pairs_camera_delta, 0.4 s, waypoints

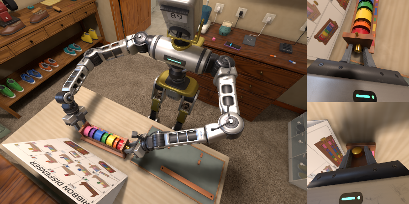R -395 150 816, 17 82 55, 36 -57 74, 38. L -126 240 750, -73 33 59, 36 -55 75, 32. Base. Camera 799, 1 -59 -81

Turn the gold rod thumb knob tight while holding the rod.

R: position x=-4 y=-2 z=+3 rotation rx=-31.6 ry=-2.7 rz=-8.1 | L: position x=-1 y=+0 z=-2 rotation rx=+25.7 ry=+8.7 rz=-5.7 | base forward=+0 left=+0 turn_left=+0.0
